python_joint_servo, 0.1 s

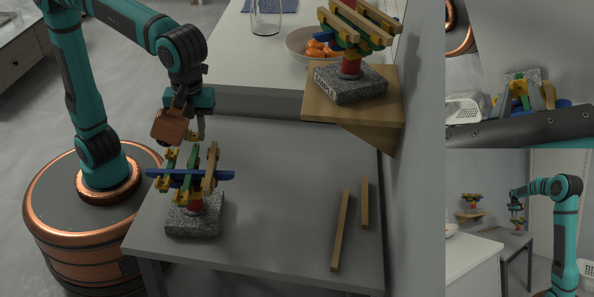R joints 37 0 96 0 84 51, 540 -364 191, 0 0 -100, 100 3 0, 27. Base. Camera 762 -1138 805, -15 76 -64, 99 14 -7
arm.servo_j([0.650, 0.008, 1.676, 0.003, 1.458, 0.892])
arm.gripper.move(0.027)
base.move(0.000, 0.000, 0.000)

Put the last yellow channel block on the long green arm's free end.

arm.servo_j([0.650, 0.007, 1.682, 0.003, 1.452, 0.891])
arm.gripper.move(0.000)
